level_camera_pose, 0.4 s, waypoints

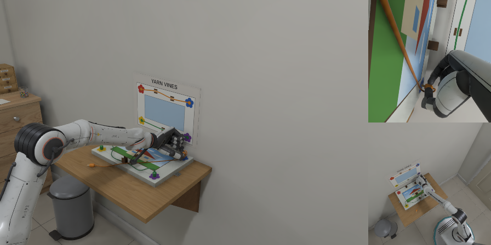R 33 647 1135, 86 51 2, 1 -6 100, 1, tips 24 49 155, 26 80 157, 9 63 92, -14 60 82, -31 58 74. Base. Camera 690, 2 39 92, 100 -4 0
R508662534586551502501494600001t500500500i500500500m500500500r500500500l500500500 B500500500

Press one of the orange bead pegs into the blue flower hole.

R508662534586551502501494600000t501511495i502489494m500501499r500501499l500501499
